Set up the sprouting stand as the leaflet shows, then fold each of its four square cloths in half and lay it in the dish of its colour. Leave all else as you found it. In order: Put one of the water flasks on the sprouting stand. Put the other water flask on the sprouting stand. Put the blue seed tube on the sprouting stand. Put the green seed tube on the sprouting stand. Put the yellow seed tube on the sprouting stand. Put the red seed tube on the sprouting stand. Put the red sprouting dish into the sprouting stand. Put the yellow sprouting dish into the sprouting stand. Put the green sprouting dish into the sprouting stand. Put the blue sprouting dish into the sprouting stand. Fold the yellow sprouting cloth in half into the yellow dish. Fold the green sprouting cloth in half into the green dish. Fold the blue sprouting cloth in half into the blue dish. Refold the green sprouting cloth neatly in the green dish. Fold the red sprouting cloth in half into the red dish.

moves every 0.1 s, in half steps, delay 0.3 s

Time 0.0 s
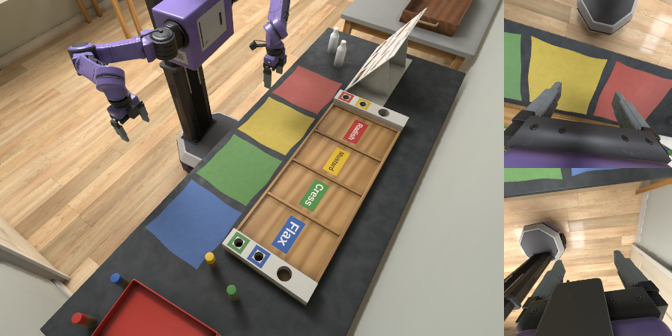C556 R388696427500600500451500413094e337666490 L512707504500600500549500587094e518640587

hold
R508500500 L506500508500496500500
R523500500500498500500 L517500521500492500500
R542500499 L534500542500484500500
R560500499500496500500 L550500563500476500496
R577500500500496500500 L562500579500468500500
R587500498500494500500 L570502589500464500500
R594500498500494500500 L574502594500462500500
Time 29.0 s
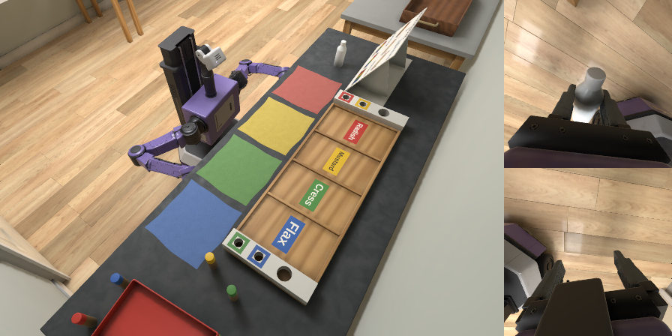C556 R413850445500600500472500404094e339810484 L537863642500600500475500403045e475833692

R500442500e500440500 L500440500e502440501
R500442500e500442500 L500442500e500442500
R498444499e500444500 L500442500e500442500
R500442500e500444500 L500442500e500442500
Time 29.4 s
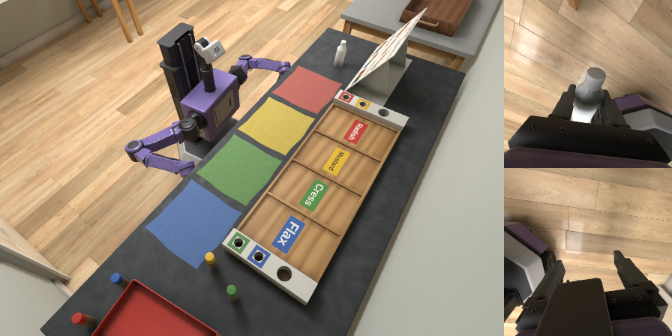C556 R413840445500600500471500404094e339800484 L537853642500600500475500403045e475824692

R500444500e500442500 L500442500e500442500
R500442500e500440500 L500440500e500442500
R500440500e500440500 L500438500e502440501
R500442500e500442500 L500442500e500442500
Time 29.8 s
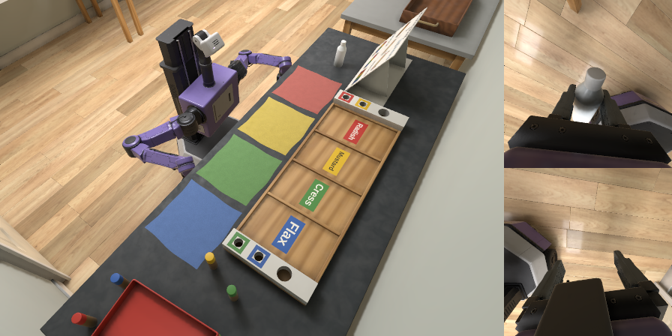C556 R413831445500600500471500404094e339791484 L537844642500600500475500403045e475815692

R500442500e500442500 L500442500e500442500
R500444500e500442500 L500442500e500442500
R500442500e500442500 L500440500e500440500
R500440500e500440500 L500438500e502438501
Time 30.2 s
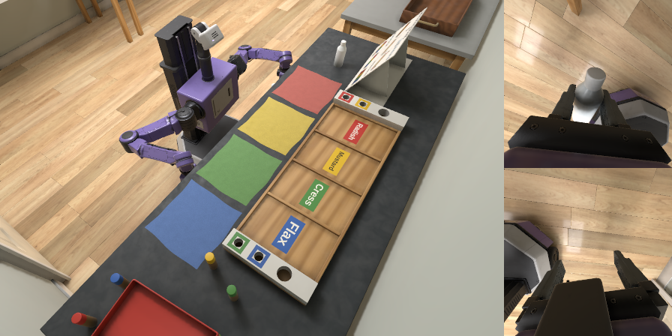C556 R413821445500600500471500404094e339782484 L537834642500600500475500403045e475805692

R500442500e500442500 L500440500e500440500
R500442500e500440500 L500440500e500440500
R500440500e500440500 L500438500e500440500
R498438499e500438500 L500438500e500438500
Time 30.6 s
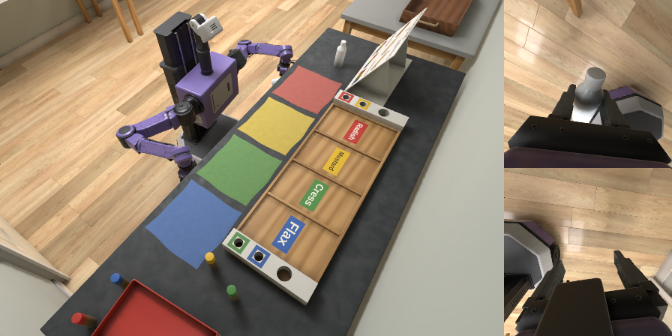C556 R413812445500600500472500404094e339772484 L538825642500600500475500403045e475796692

R498436499e500438500 L500436500e502438501
R498440499e500440500 L500440500e500440500
R500442500e500442500 L500442500e500440500
R500446500e500442500 L498444499e498442499
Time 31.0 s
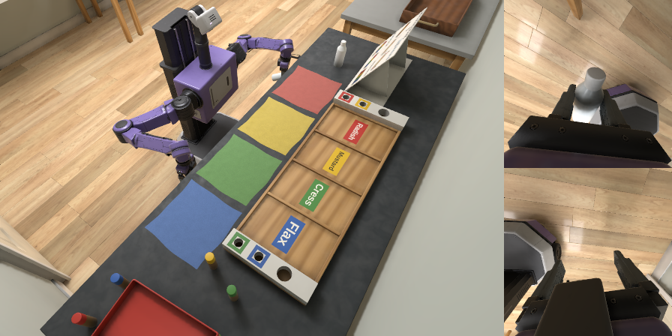C556 R413802445500600500472500404094e339762484 L538815642500600500475500403045e475786692

R500452500e500444500 L500450500e498444499
R500458500e500450500 L500456500e496450499
R500466500e500462500 L500466500e498462499
R500474500e500474500 L500474500e498472499
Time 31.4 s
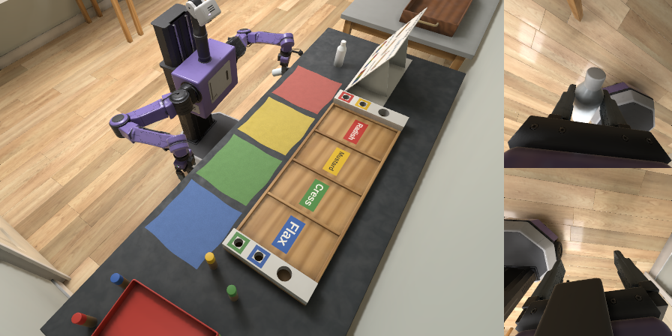C556 R413793445500600500471500404094e339753484 L537806642500600500475500403045e475776692

R500484500 L500482500
hold
hold
hold
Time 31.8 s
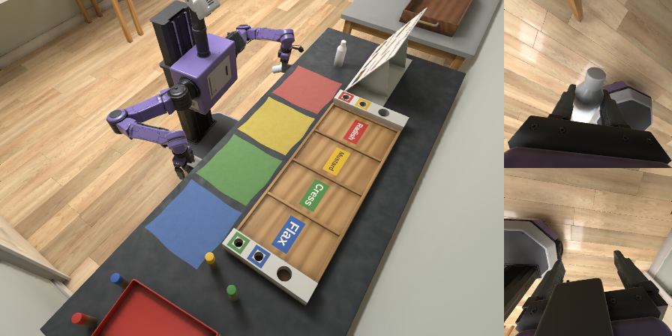C556 R413788445500600500472500404094e339746484 L537801642500600500475500403045e474770692

hold
R500498500
R500492500e500490500 L498492499e500492500
R500484500e500482500 L498482499e500484500
R500472500e500472500 L500472500e500472500
R500462500e500462500 L500462500e500462500
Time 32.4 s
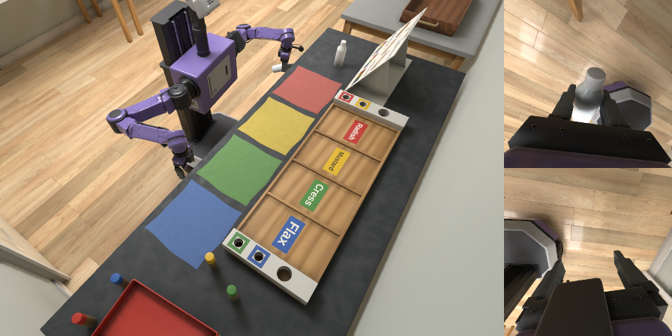C556 R413787445500600500472500404094e339745484 L538800642500600500475500403045e474768692

R500452500e500452500 L500452500e502452501
R500444500e501446498 L500442500e504446501
R500438500e501444498 L500434500e504442501
R500434500e501442498 L500432500e504440501
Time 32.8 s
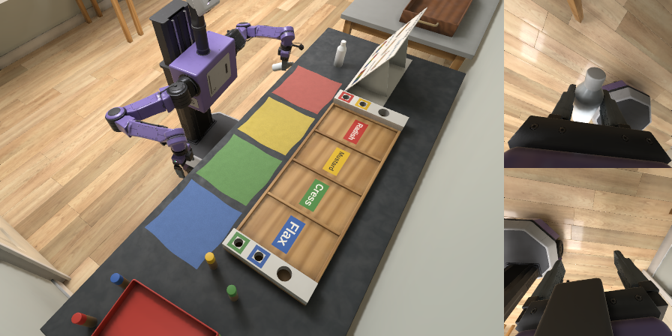C556 R413783445500600500472500404094e339742484 L537796642500600500475500403045e474765692

R500438500e500442500 L500436500e502440501
R498438499e500440500 L500438500e502440501
R498442499e500442500 L500440500e502440501
R500444500e500442500 L500444500e500442500
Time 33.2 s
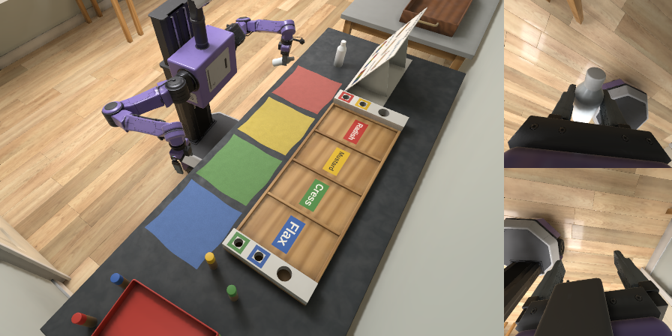C556 R413774445500600500472500404094e339733484 L537787642500600500475500403045e475756692

R500444500e500444500 L500444500e500442500
R500444500e500442500 L500442500e500442500
R500440500e500442500 L500440500e500440500
R500440500e500440500 L500438500e500440500
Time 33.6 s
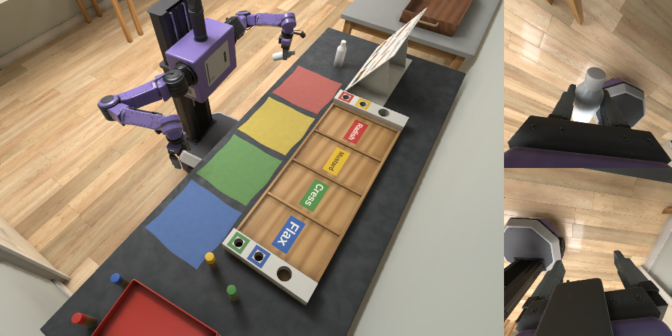C556 R413764445500600500471500404094e339723484 L538777642500600500475500403045e475747692

R500438500e500438500 L498438499e500438500
R500438500e500438500 L498436499e502438501
R500442500e500442500 L498440499e502440501
R500444500e500444500 L500444500e502444501
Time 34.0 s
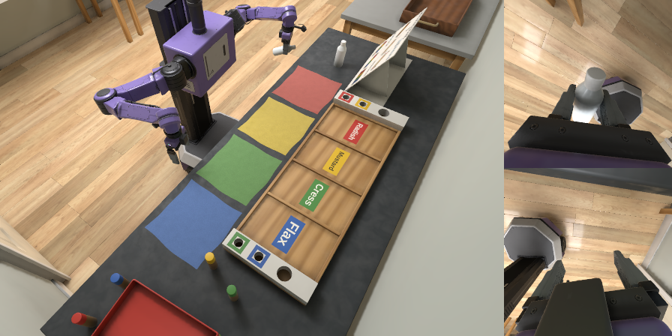C556 R413755445500600500471500404094e339714484 L538768642500600500475500403045e475737692

R500448500e500448500 L500446500e500446500
R500446500e500446500 L500444500e500446500
R500446500e500446500 L500446500e500446500
R500444500e500446500 L500444500e500446500
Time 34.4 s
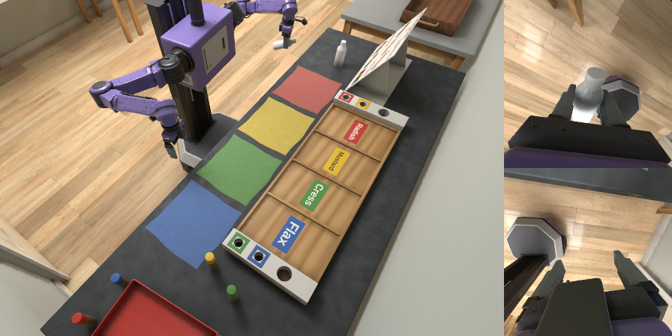C556 R413745445500600500472500404094e339704484 L537758642500600500475500403045e475728692

R500444500e500444500 L500444500e500444500
R500446500e500444500 L500444500e500442500
R498444499e500442500 L500442500e500442500
R498444499e500442500 L500442500e500442500
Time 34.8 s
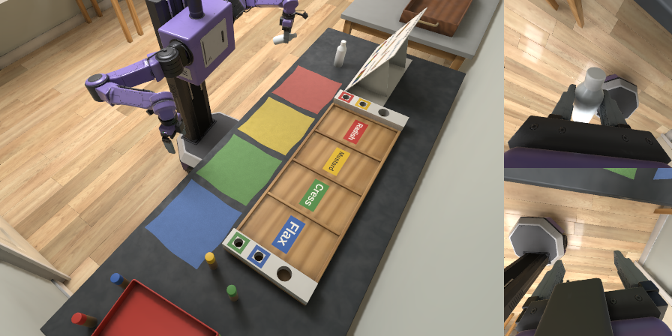C556 R413736446500600500472500404094e339695484 L537749642500600500475500403045e475719692

R500442500e500442500 L500440500e500442500
R500440500e500440500 L500440500e502440501
R500442500e501442498 L500442500e502442501
R500444500e500444500 L500444500e502444501
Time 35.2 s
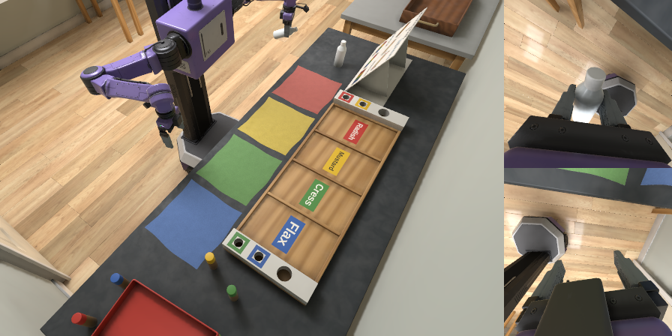C556 R413727445500600500472500404094e339686484 L537740642500600500475500403045e475710692

R500452500e500450500 L500450500e500448500
R500460500e500454500 L500458500e496452499
R500470500e499464502 L498468499e496462499
R500480500e500476500 L500480500e496476499
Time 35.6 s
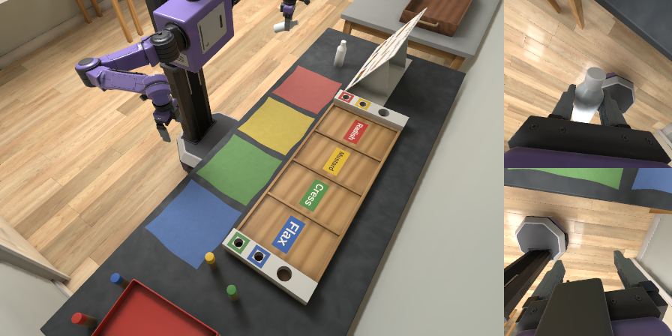C556 R413718445500600500472500404094e339677484 L538731642500600500475500403045e475701692

hold
hold
hold
hold
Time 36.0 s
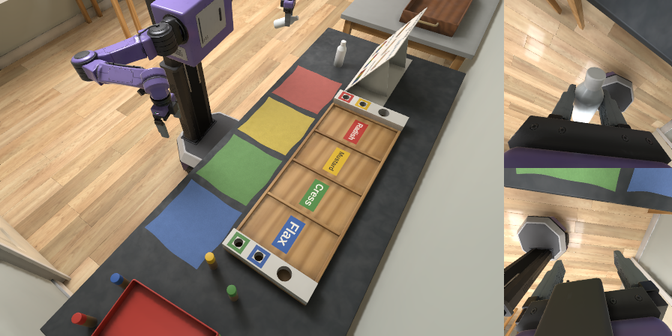C556 R413712446500600500471500404094e339670484 L537725642500600500475500403045e474694692

R503498497 L503494482499502498500
R508496492500502500497 L505490464496504493500
R516494486 L511486437493508488500
R524494481500502500497 L515484419490510485500
R528492479500502500500 L518480401486514482500
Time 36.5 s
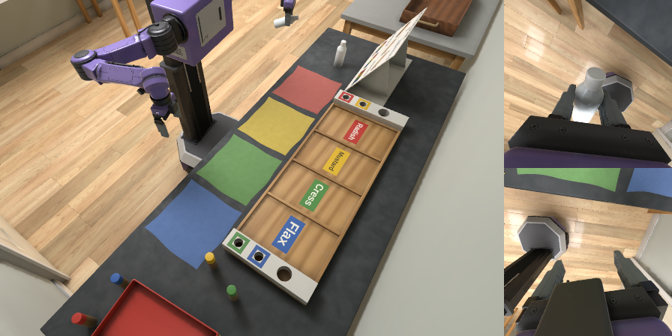C556 R413712446500600500472500404094e339670484 L538725642500600500475500403045e474694692

R530490479500502500500 L520478392485514479500
R531490477500504500500 L523476384483516479500
R531490477500504500495 L523476382483516477500
R531490475 L523476382481516478500e569476483
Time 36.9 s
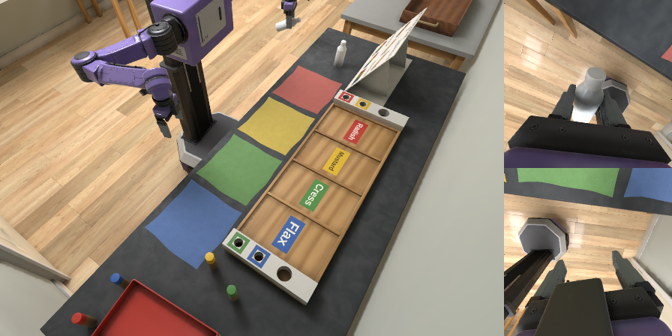C556 R416711443500600500470500404088e342669480 L540723630507600495470497405045e480695690

R533490478500502500500 L523474382481516476500e571448488
R531490477 L521474381481516476500e574414493
R531490477498502499495 L519474381481516476500e577372491
R531490477498504499500 L520474385483516479500
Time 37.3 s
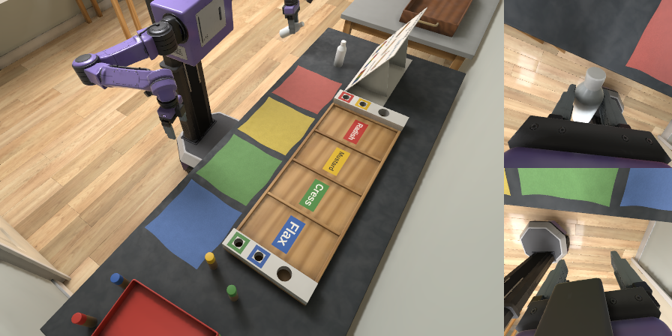C556 R421709439500600500469500405083e346668474 L543720612518597486461494408045e492695686

R531490477 L521476390482514481500e565286466
R531490477 L520476392482514481500e556308445
R529490477500502500495 L518476385480516480500e553358425
R531490477500502500500 L518474378481518478500e553398417
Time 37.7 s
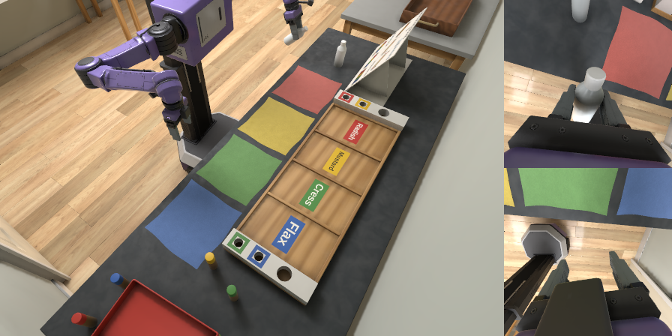C556 R426708436500600500467500405078e350667468 L547716593529593476452492412045e505675685

R533490478500504500500 L518474377481518478500e552424412
R533490476 L518474377481516478500e551442410
R531490475500504500495 L516474378481516478500
R531488477 L518472378483516479500
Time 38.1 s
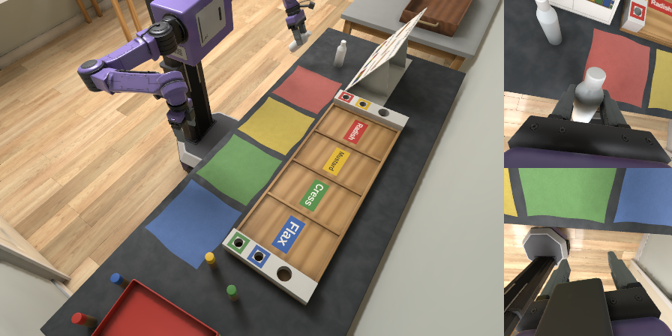C556 R431706432499600500466500406073e355666464 L551712575537586465445490417045e514647675

R531488477 L517472380483518479500
R531488477499502498500 L517472380483518477500
R531490477499504498495 L517472380481518476500
R531490477 L517472380481516476500
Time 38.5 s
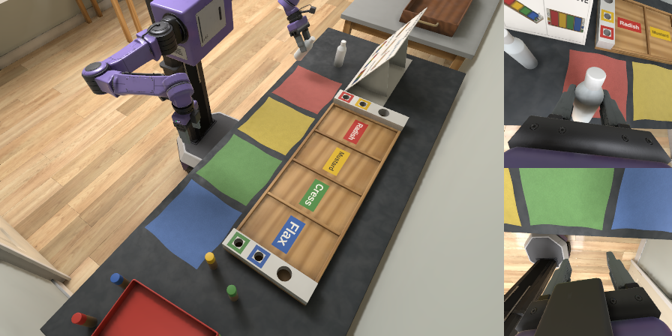C556 R436705428499600500464500407068e360665459 L554708556543578455437490423045e521638660

R533490478500504500500 L515472380481516478500
R533490476 L517472380483516479500
R533490476500502500496 L517470380483516477500
R533490478500502500500 L517470382483516477500
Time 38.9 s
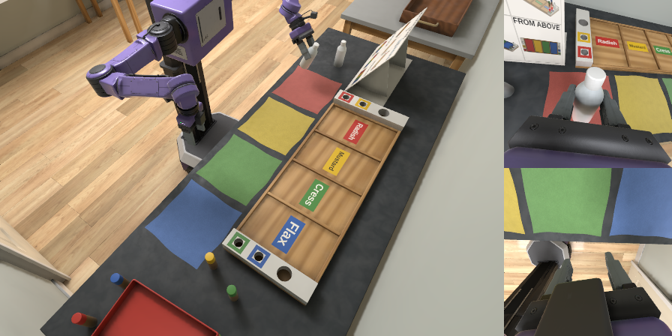C556 R441703424500600500463500407063e365665456 L557704537548568444429492430045e527636646

R531490477 L515470382483516477500
R528490479498504499500 L514472392483514479500
R525492482498504499497 L513476404484514481500
R521494485 L510480424488510484500
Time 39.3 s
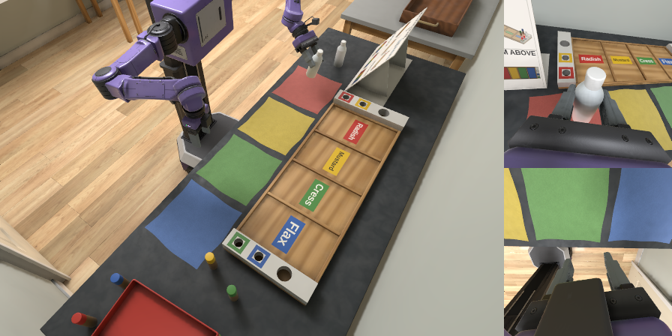C556 R447702420500600500461500408059e372665453 L560700518550556434422495437045e531637632

R515494490 L509484444490508489500
L505490466
hold
hold
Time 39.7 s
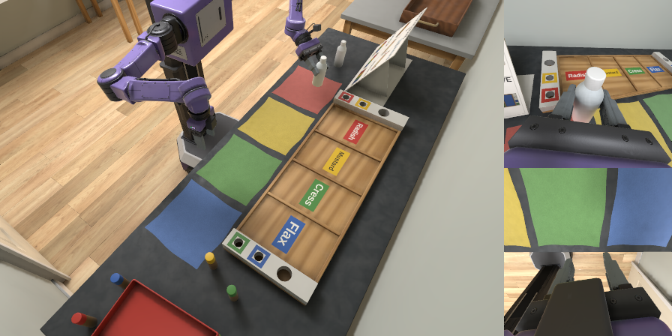C556 R451700417500600500460500408056e377665450 L562697502550546426418499443045e533642621

hold
hold
L500498500 B500500497
B501500492
